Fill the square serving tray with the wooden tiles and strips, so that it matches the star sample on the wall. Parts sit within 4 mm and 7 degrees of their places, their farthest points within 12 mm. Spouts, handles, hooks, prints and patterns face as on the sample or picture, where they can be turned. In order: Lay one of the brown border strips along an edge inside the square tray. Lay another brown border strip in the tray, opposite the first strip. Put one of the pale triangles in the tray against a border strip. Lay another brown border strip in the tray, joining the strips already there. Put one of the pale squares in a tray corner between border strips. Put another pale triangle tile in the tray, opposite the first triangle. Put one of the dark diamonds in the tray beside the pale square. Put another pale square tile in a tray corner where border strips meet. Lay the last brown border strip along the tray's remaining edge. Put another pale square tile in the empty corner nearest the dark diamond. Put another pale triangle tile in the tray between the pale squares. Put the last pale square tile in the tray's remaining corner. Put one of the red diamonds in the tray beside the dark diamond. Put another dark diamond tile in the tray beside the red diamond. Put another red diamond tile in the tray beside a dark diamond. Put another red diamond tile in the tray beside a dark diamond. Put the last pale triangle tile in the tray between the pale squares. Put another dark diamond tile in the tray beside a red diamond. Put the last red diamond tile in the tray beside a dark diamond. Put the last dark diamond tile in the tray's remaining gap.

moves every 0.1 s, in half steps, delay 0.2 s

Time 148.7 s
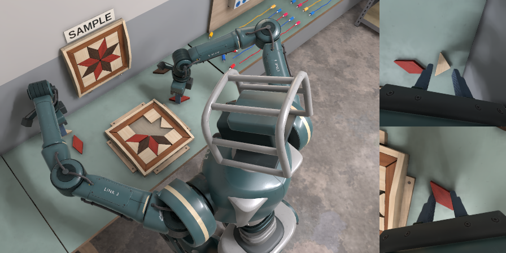C557 R507760454499600500527500596033e578684465 L400754408501600501438500578044e433707341

R498472496e501482493
R495460485500498500500
R487458471500496500500
R478466446499492498500
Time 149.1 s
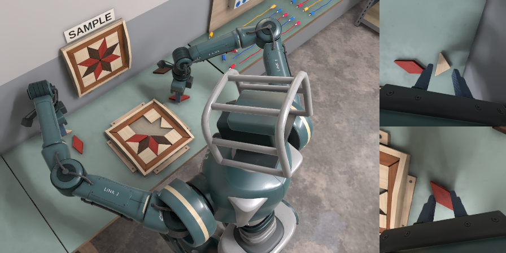C557 R507756453499600500527500596033e579681464 L400754408501600501438500578044e433707341

R469478426499488498500
R462488403500484500500
R456496390500482500500
R458500394500484500500e425484462
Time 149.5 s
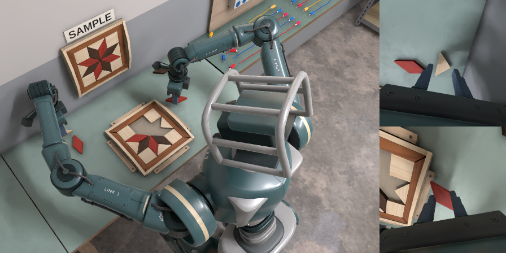C557 R502750441500600500520500598033e570678460 L400754408501600501438500578044e433707341

R461502405498486501500
R471508425498490501500
R478516444498492501500
R485520465500494500500
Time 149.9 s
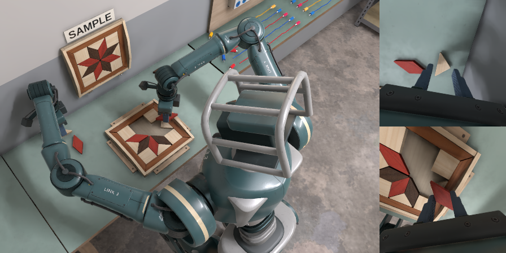C557 R493750420500600501509499600033e556676453 L399754408500600501438500578044e433707341

R491518478
R497512490500498500500
hold
hold
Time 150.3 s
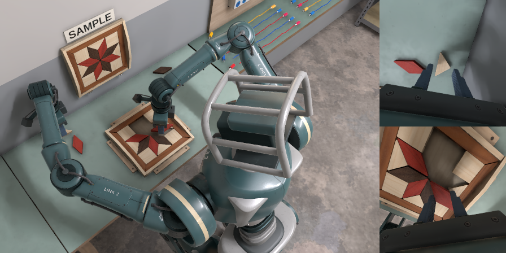C557 R491754413500600501505499600033e551677451 L400754408501600501438500578044e433707341

hold
R498506501 L500512500
R498512501 L500522500
R498514501 L500526500
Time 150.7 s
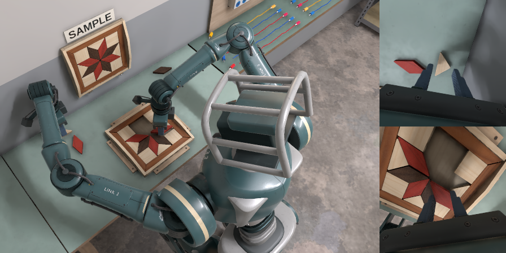C557 R491754413500600500505500600033e551677451 L400754408501600501438500578044e433707341

R500512500 L500522500
R500512500498500501500 L500516500
R502510499 L500510500
R502506499
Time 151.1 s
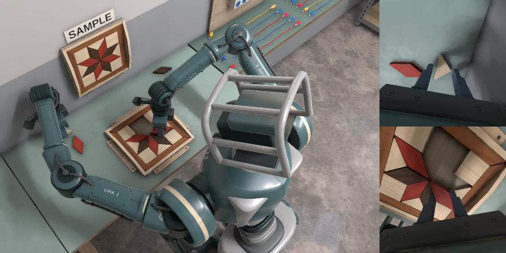C557 R490757413500600500505500600033e550679451 L400759408501600501438500578044e433709341

R502504499
hold
hold
hold
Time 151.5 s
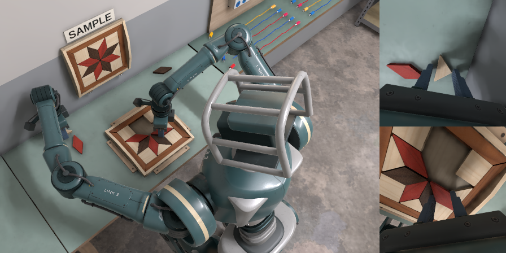C557 R491758413500600500505500600033e550679451 L400760408500600501438500578044e433709341

R500498500500500500510 L500500500500502500483
R500498500500500500506
hold
hold
hold
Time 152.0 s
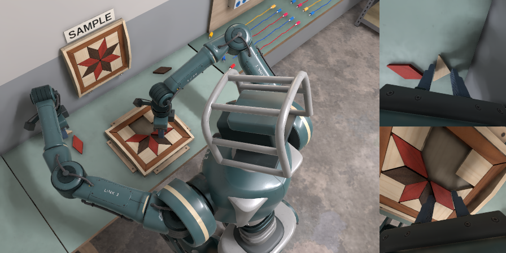C557 R491758413500600500505500600039e550679451 L400760408500600501439500579033e433709341

L500500500500500500492
R500494500 L500492500
R500480500 L500478500
R506466504 L503464501500504500500
R516458510500498500500 L509458500498512501500
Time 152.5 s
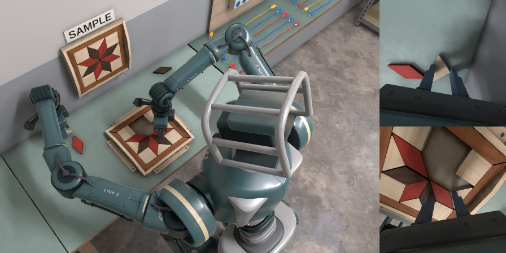C557 R491756413500600500505500600039e551678451 L400758408501600501439500579033e433709341

R530466516500494500507 L521462501498524501500
R547482523502490499500 L532470502500536500500
R565496532502486499500e564492528 L544482503500550500500
R578500539500484500500e580496534 L551494503500560500500
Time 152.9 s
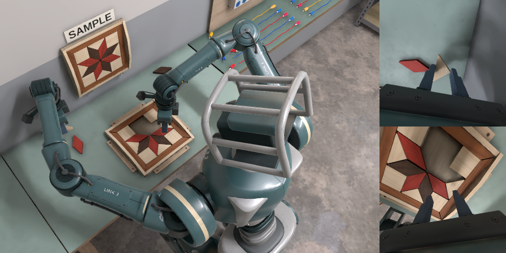C557 R497750416499600500501500600046e558675454 L403751408500600501452500588033e433705340

R585502545500484500500e591502535 L556500505500566500500
R588500545500484500500e597508532 L556500505499568498500
R590500544500482500500e600512526 L559500506499570498500
R587500544500482500500 L557500507500570500500
